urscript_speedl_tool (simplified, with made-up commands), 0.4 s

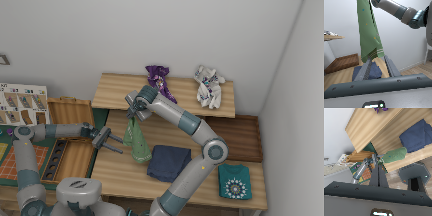R -167 1087 872, -38 87 33, 57 50 -66, 1. L -236 1413 904, 90 7 -44, -44 0 -90, 49. Base. Camera 1637, -1 76 64, 100 1 0

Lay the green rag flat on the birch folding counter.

right: speedl(in_tool([0.000, 0.001, -0.001, 0.00, 0.00, 0.00]), a=5)
right: rq_move(254)
left: speedl(in_tool([0.002, -0.003, 0.088, -0.02, 0.00, 0.00]), a=5)
left: rq_move(157)
set_base([0.000, 0.000, 0.000])
